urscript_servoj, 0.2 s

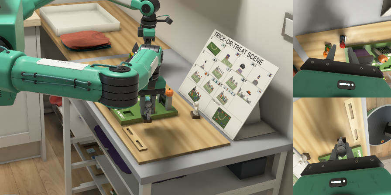R joints 93 30 -99 101 -89 82 -26, 571 -95 893, 0 -1 -100, -99 -11 0, 23. L joints 105 52 -113 87 100 -79 28, 647 382 918, 0 -1 -100, -6 -100 1, 40. Torso joints 577. Base. Camera 294 -1576 1709, 16 88 -45, 99 -16 5
servoj([1.6264, 0.5267, -1.7287, 1.7625, -1.5543, 1.4367, -0.4485]) # right
rq_move(202) # right
servoj([1.8261, 0.9157, -1.9729, 1.5135, 1.7435, -1.3803, 0.4895]) # left
rq_move(163) # left
set_torso([0.577])
set_base([0.000, 0.000, 0.0000])

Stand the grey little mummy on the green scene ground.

servoj([1.6182, 0.4306, -1.7166, 1.7978, -1.5632, 1.4381, -0.4007]) # right
rq_move(255) # right
servoj([1.8260, 0.9161, -1.9729, 1.5144, 1.7430, -1.3801, 0.4900]) # left
set_base([0.000, 0.000, -0.0002])
